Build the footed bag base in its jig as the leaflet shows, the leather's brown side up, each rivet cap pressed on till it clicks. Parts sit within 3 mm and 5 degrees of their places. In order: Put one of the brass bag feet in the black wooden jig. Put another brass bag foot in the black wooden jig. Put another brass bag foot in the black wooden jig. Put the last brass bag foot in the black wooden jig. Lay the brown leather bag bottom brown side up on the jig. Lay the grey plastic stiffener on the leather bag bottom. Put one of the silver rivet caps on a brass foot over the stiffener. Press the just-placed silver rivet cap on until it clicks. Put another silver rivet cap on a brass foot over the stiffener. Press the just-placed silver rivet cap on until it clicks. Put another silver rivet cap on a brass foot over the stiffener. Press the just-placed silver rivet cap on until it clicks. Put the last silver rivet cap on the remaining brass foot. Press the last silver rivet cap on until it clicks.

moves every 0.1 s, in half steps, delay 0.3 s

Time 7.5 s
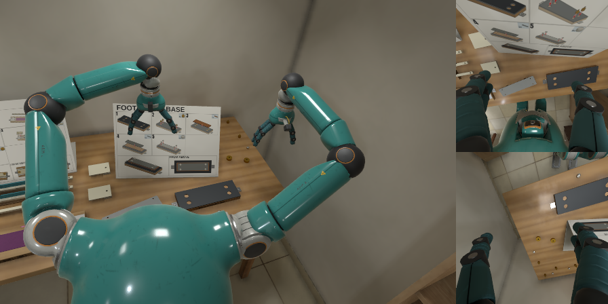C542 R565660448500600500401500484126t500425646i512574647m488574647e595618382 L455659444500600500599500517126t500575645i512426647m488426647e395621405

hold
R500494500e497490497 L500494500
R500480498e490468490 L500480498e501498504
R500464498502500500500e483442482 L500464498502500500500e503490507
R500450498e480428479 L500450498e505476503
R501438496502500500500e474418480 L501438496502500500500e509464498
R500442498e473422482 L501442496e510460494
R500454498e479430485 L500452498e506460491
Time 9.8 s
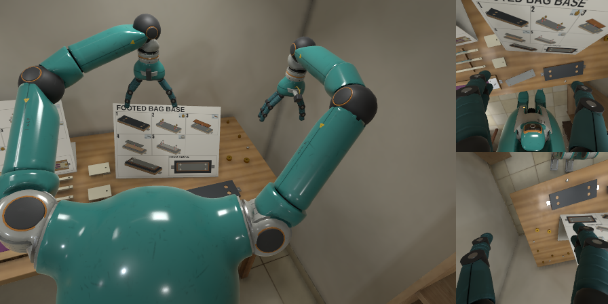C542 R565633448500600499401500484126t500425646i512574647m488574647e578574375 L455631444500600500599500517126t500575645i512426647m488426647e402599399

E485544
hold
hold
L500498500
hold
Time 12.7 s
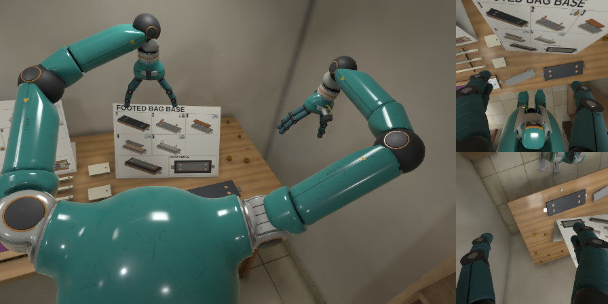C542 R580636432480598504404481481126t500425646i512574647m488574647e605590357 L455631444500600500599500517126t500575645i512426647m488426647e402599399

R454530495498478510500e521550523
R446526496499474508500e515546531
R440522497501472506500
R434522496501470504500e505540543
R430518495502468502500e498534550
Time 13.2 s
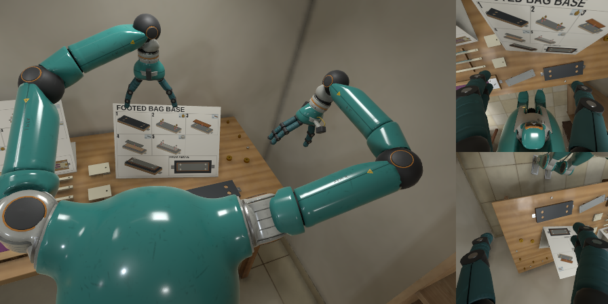C542 R571644429471596498410472467126t500425646i512574647m488574647e610600360 L455631444500600500599500517126t500575645i512426647m488426647e402599399

R424510494504466501500e492526553
R428508493505468497500e488520551
R431504489505468495500e482510552
R435500490505468495500e479502547
R435498488507468493500e476496549
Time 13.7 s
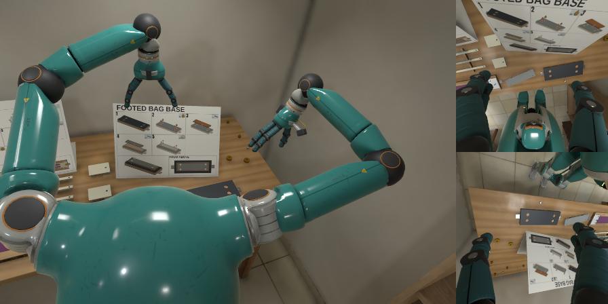C542 R554649428469595491424470443126t500425646i512574647m488574647e611610371 L455631444500600500599500517126t500575645i512426647m488426647e402598399

R441500487507470491500e475494547
R446494486510470489500e471486542
R454496485508472489500e472486538
R458492485510474489500e473482532
R464494486508478489500e473480528
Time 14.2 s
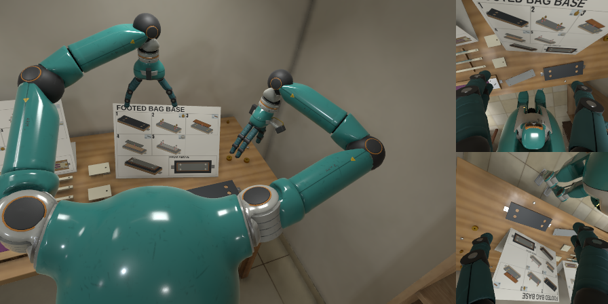C542 R537649424479597489442479421126t500425646i512574647m488574647e605610385 L455631444500600500599500517126t500575645i512426647m488426647e402598399

R468494487508480489500e476482525
R474492488507482491500e475480520
R478496488507484491500e479484517
R483496491507488491500e482484513
R487496494505490493500e484484510
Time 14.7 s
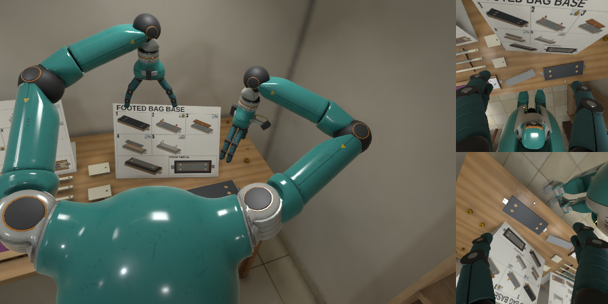C542 R526648420493600495462492408126t500425646i512574647m488574647e596605394 L455631444500600500599500517126t500575645i512426647m488426647e402598399

R491498495503492494500
R495496495
R496498497502498498500
hold
hold
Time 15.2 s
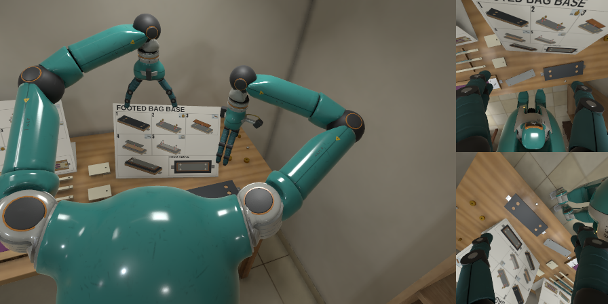C542 R522647419500600499470499404126t500425646i512574647m488574647e593602397 L455631444500600500599500517126t500575645i512426647m488426647e402599399

hold
B500499502
B499496507
B498492514
B498488521
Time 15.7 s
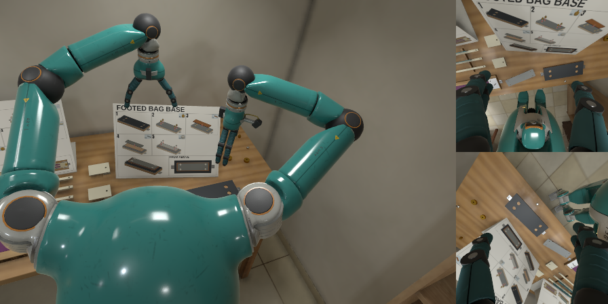C542 R522646418500600500471500404126t500425646i512574647m488574647e592601398 L455631444500600500599500517126t500575645i512426647m488426647e402599399

B497484528
B496480535
B496477540
B496474545
B495471551
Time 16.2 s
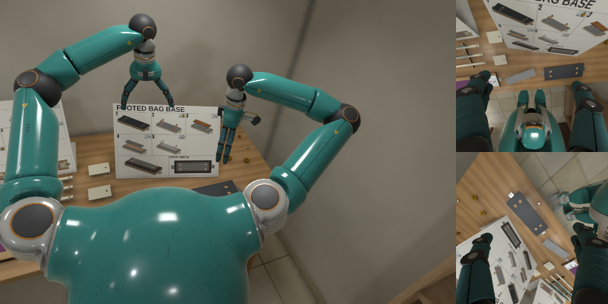C542 R521646421500600500478500402126t500425646i512574647m488574647e593601404 L452631442500600500597500524126t500575645i512426647m488426647e403599394

B495468555
B495466559
B495464562
B495463565
B494462567
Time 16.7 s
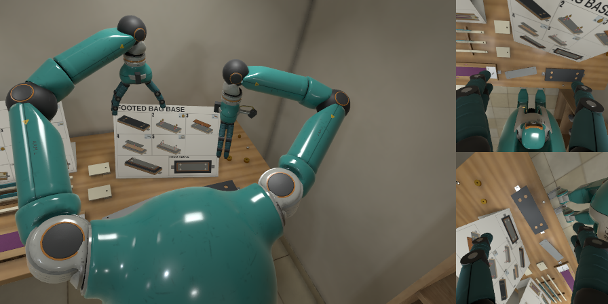C542 R518646427500600500497500400126t500425646i512574647m488574647e592601423 L447631435500600500591500541126t500575645i512426647m488426647e407599380

B494461568
B494461568
B495461569
B495461569
B494462567
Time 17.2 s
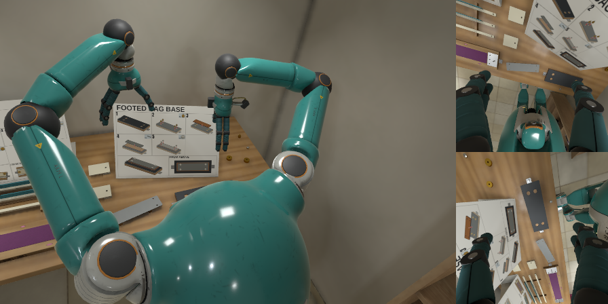C542 R512646435500600500524500403126t500425646i512574647m488574647e583601453 L441631424500600500577500564126t500575645i512426647m488426647e418599358

B494463565
B494464562
B495466558
B495469554
B496472549
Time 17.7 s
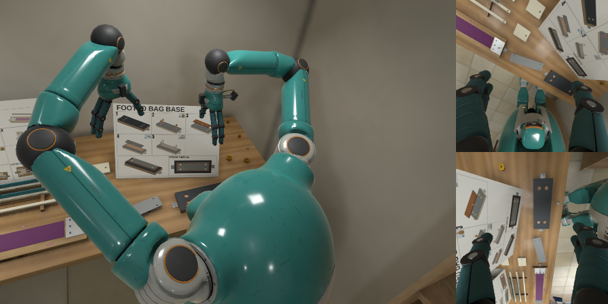C542 R505646441500600500545500411126t500425646i512574647m488574647e572601472 L439631414500600500560500580126t500575645i512426647m488426647e430599345

B496474545
B496477540
B496481534
B497485528
R499500498 B498488521
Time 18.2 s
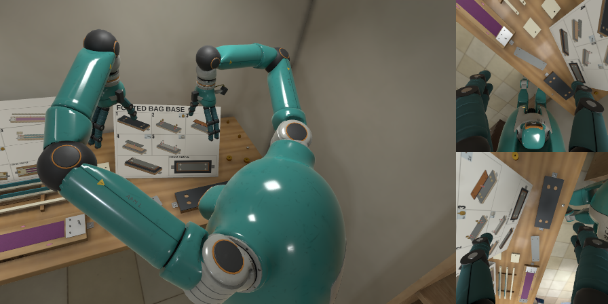C542 R498646444500600500562500421126t500425646i512574647m488574647e555601490 L438631405500600500543500590126t500575645i512426647m488426647e445599335

B499492514
B499496507
hold
hold
hold
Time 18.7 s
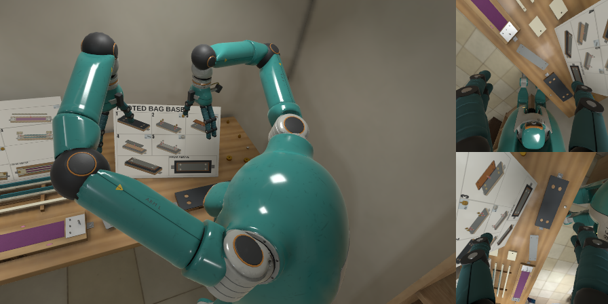C542 R495647445500600500567500426126t500425646i512574647m488574647e549601494 L439631402500600500536500593126t500575645i512426647m488426647e450599332

hold
hold
hold
hold
hold
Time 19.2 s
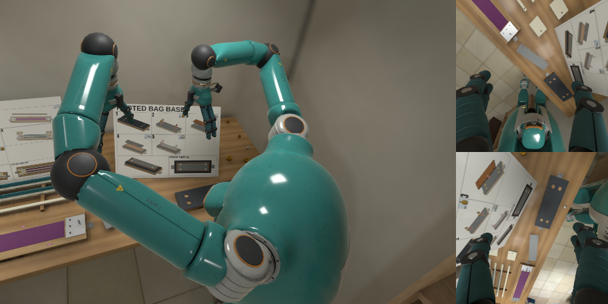C542 R495647445500600500567500426126t500425646i512574647m488574647e550601494 L439631401500600500536500593126t500575645i512426647m488426647e450599332

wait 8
R498500516t500505500i500495500m500495500
R495502536t500512500i500488500m500488500
R492502564500502500500t500511500i500489500m500489500
R489504589t500509499i500490499m500490499
R488504602500502500500t500507500i500489500m500489500
R488504609t500506500i500489500m500489500
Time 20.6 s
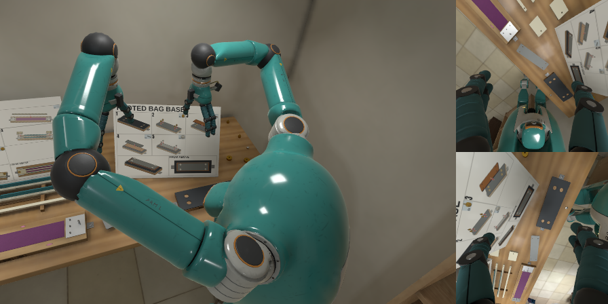C542 R495647448500600500567500426119t500431646i512567647m488567647e552602495 L439631401500600500536500593126t500575645i512426647m488426647e451599332

R487502607503502501500t500506500i500488500m500488500
R487504607503504501500t500507499i500489497m500489497
R486504609t500507499i500489492m500489492
R487504607502502499500t500508500i500487486m500487486
R487504605t500509497i500488487m500488487e494502500
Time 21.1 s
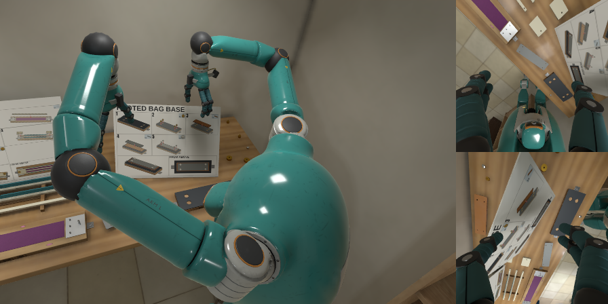C542 R491647477500600500566500425086t500445646i512548647m488548647e561606498 L439631401500600500536500593126t500575645i512426647m488426647e451599332

R487504605502502499500t500509494i500489492m500489492
R485502606503502501500t500509490i500490497m500490497
R485504606503502501500t500513487i500494499m500494499
R487504605503502501500t500511490i500495499m500495499
R487504596502502499500t500508495i500496500m500496500
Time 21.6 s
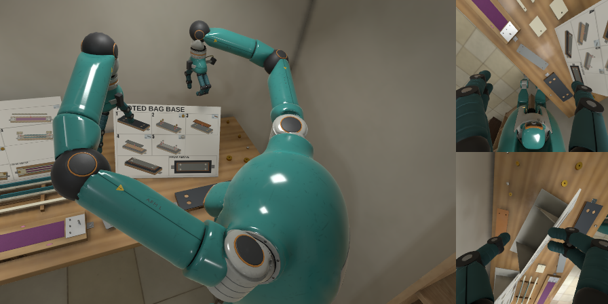C542 R487648506501600499564499423053t500459641i512528631m488528631e558608498 L439631401500600500536500593126t500575645i512426647m488426647e451598332

R489502569502502499500t500505499
R493500542t500505500
R496498521t500506500
R497500510t500505499i500499499m500499499
R497500503t500502500i500501500m500501500
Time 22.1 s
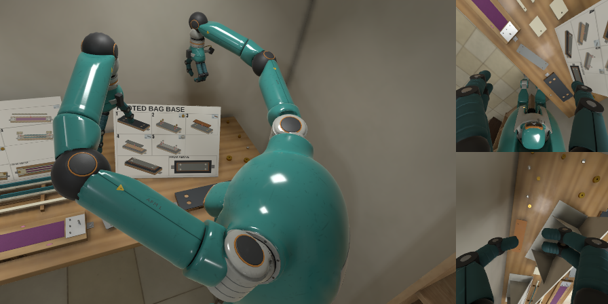C542 R484649529501600499563499422031t500473630i512521631m488521631e548610497 L439631401500600500536500593126t500575645i512426647m488426647e451598332

Ri500501500m500501500
hold
hold
hold
R504514498
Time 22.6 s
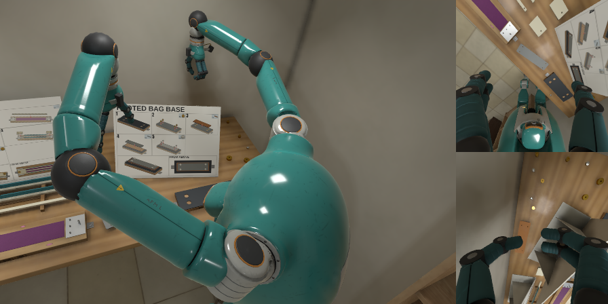C542 R484649532500600500563500422026t500478630i512521630m488521630e546610496 L439631401500600500536500593126t500575645i512426647m488426647e451598332

R506532498
R504550498
R502560499
R500568500
R500568500
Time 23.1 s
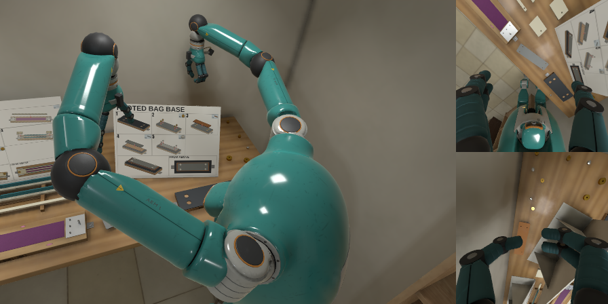C542 R484654531500600500563500422027t500478630i512521630m488521630e548611497 L439631401500600500536500593126t500575645i512426647m488426647e451598332

R500568500
R500568500
R500568500
R500568500e503516503
R500568500
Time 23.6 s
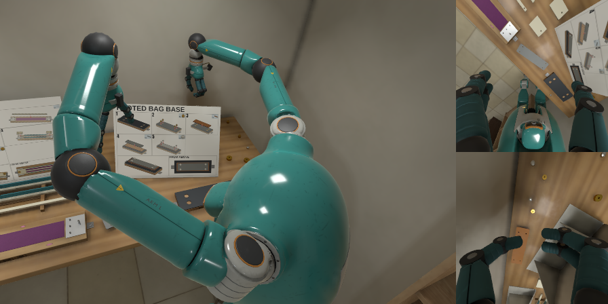C542 R484672531501600500563500422027t500478630i512521630m488521630e551617499 L439631401500600500536500593126t500575645i512426647m488426647e451598332

R501568502
R500568500
R500568500
R500570500
R501568502
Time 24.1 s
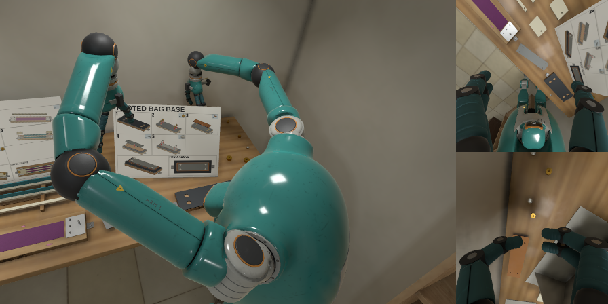C542 R484692531500600500563500422027t500478630i512521630m488521630e551624500 L439631401500600500536500593126t500575645i512426647m488426647e450599332

R500568500
R502566499
R502554499
R501536502
R500520500
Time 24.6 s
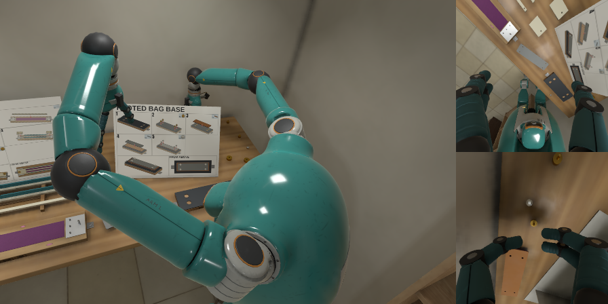C542 R484709531501600500562499422027t500478630i512521630m488521630e550631500 L439631401500600500536500593126t500575645i512426647m488426647e450599332

R500512500
hold
hold
hold
hold
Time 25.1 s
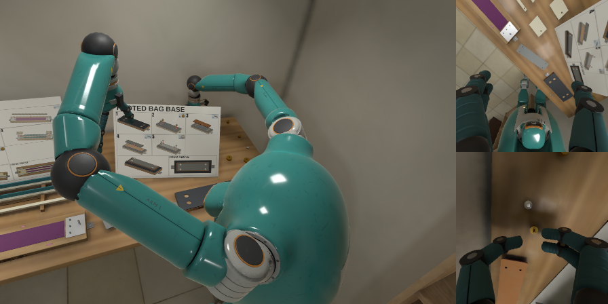C542 R484716531500600500562500422027t500478630i512521630m488521630e548635500 L439631401500600500536500593126t500575645i512426647m488426647e451599332

hold
R500502500
R499506498
R499512498
R498512501
R498512501
R499512498
R499512498
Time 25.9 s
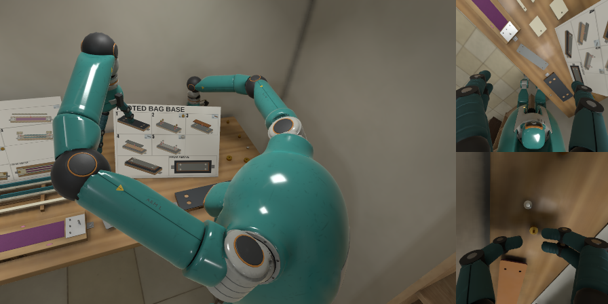C542 R484717531500600500562500422027t500478630i512521630m488521630e548636500 L439631401500600500536500593126t500575645i512426647m488426647e450599332

R500512500
R500512500
R500512500
R500512500
R501512502
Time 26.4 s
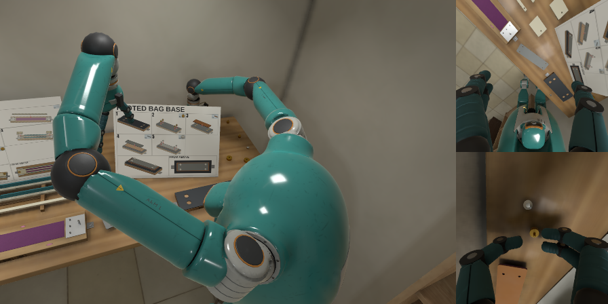C542 R484720531500600500562500422027t500478630i512521630m488521630e547638500 L439631401500600500536500593126t500575645i512426647m488426647e450599332

R500512500
R500510500
R500510500
R500512500
R500512500
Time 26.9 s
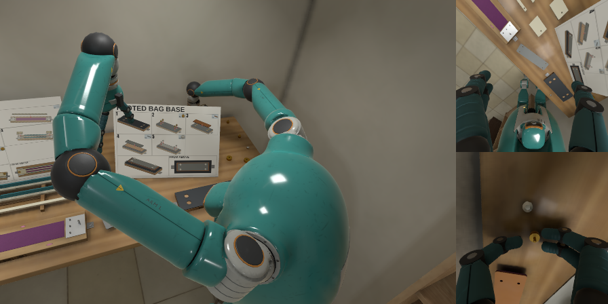C542 R484724531500600500562500422027t500478630i512521630m488521630e546639499 L439631401500600500536500593126t500575645i512426647m488426647e450599332

R500512500
R500512500
R500500500i500499500m500499500
Rm500499501
hold
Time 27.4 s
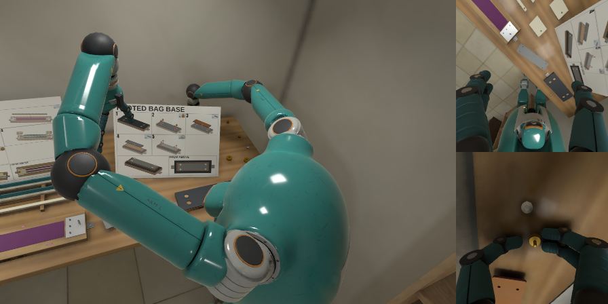C542 R484726531500600500562500422027t500478629i512521630m488521630e546641499 L439631401500600500536500593126t500575645i512426647m488426647e451598332

hold
hold
hold
R500496500m500501500
R500494500t500504500i500496500m500496500
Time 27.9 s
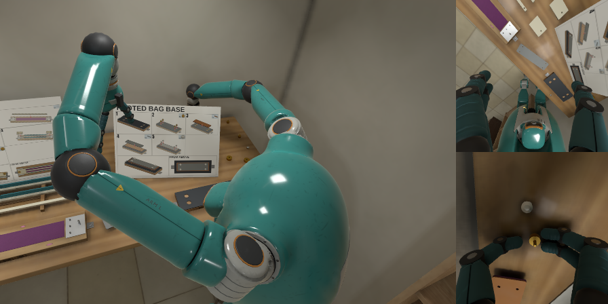C542 R484726531500600500562500422026t500478629i512521630m488521631e546641499 L439631401500600500536500593126t500575645i512426647m488426647e450599332

R500494500t500505500m500495500
Ri500495500m500495500
Rt500503500i500495500m500495500
Rt500503500i500495500m500495500
Rt500503500i500495500m500495500
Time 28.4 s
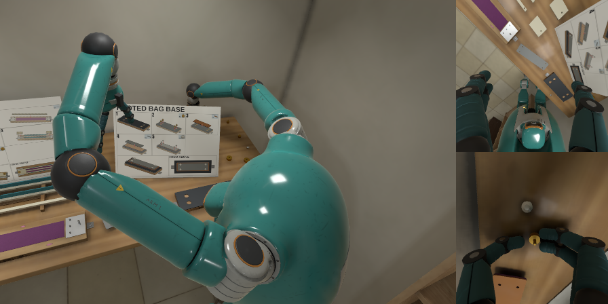C542 R484725531500600500562500422019t500481630i512517630m488517631e546640499 L439631401500600500536500593126t500575645i512426647m488426647e450599332

Rt500504500i500495500m500495500
Rt500504500i500495500m500495500
Rt500499500i500500501m500498500
Rt500501498i500499499m500499499
R500498500t500502497m500498498
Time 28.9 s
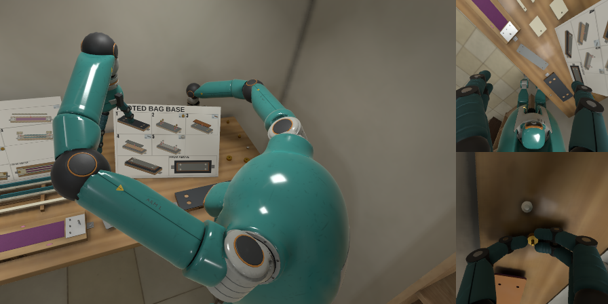C542 R484725531500600500562500422008t500486630i512511631m488511631e546640499 L439631401500600500536500593126t500575645i512426647m488426647e451599332

R500486500t500504498i500497498
R500466500m500498499
R500436500
R500410500
R500396500t500502500
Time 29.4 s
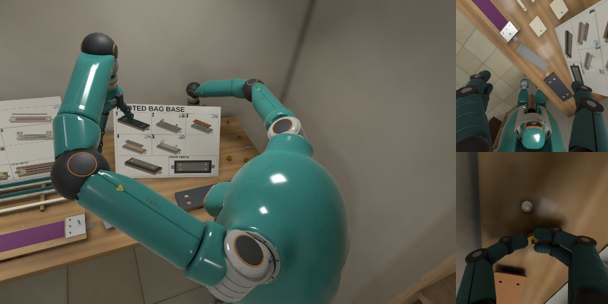C542 R484723531500600500562500422007t500486629i512510630m488510630e546640499 L439631401500600500536500593126t500575645i512426647m488426647e450599332

R500392500
R500392500
R500392500
R499392498
R499392498
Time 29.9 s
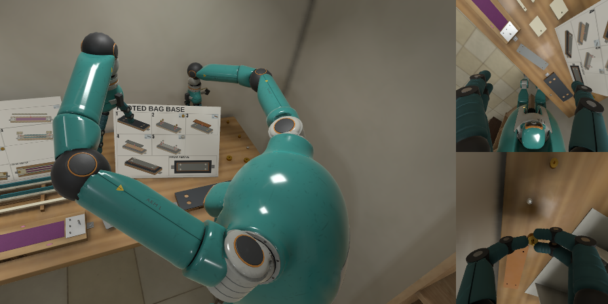C542 R484698531500600500563500422007t500486629i512510630m488510631e551628500 L439631401500600500536500593126t500575645i512426647m488426647e451599332

R499392498
R499392498
R501396491500498500500
R501402476500494500500
R503428445500484500500
